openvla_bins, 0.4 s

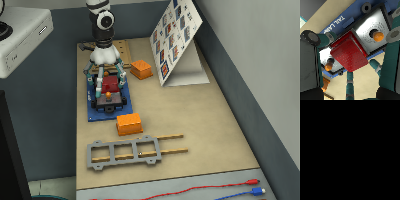R -160 -72 1585, 1 82 57, 99 -9 11, 99, tips 0 -57 147, 112 -36 130, 34 47 147, -34 47 147, -112 -36 130. Base. Camera 901, -3 -82 -57

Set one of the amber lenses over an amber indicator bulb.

129 115 120 128 130 128 160 128 128 128 128 128 128 128 128 128 128 128 128 128 128 128 128 128 128
